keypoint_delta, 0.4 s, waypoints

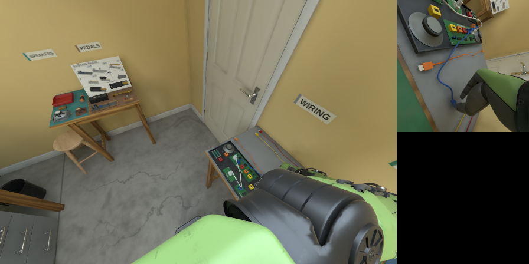R 539 792 309, 49 84 22, -67 20 72, 4, tips 15 33 125, 15 60 126, 6 44 74, -10 40 66. Base. Head -29 52. Camera 836, 0 78 62, 100 0 0

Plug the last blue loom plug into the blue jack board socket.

R495518512508496495512496497t500500500i500500500m500500500r500500500 B500500500 E503499
